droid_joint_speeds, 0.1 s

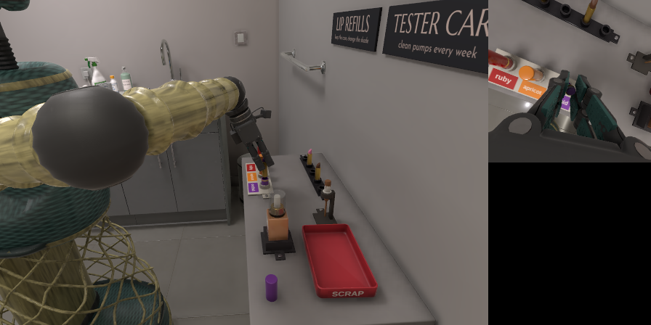R joints 106 27 80 114 -100 -76 -105, 701 65 97, 38 9 -92, 24 -97 0, 14. Torso joints 550. Camera 734 -711 473, -11 89 -44, 99 9 -5

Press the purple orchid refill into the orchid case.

[-0.01, 0.00, -0.03, 0.03, -0.03, 0.02, 0.03, 1.00, 0.000]
